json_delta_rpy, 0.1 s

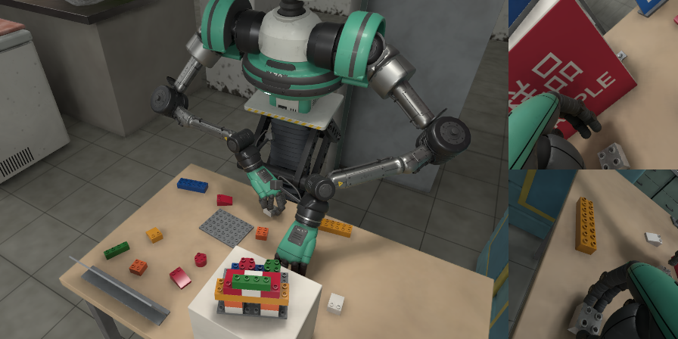R 292 74 24, 0 1 -100, 28 96 1, 27, tips 15 27 124, 23 68 125, 6 69 125, -10 40 65, -21 39 58. L 501 219 59, -1 1 -100, -100 8 1, 45, tips 15 -17 124, 24 -76 125, 6 -77 125, -10 -40 66, -22 -39 60. Base. Camera 1020 410 812, -68 -37 -63, -47 88 0

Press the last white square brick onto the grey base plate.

{"right": {"position": {"x": 0.1, "y": 0.2, "z": 1.8}, "grip": 0.11, "ring": {"ring_x": 0.0, "ring_y": -0.2, "ring_z": -1.3}, "little": {"little_x": 0.6, "little_y": 0.1, "little_z": -1.3}}}
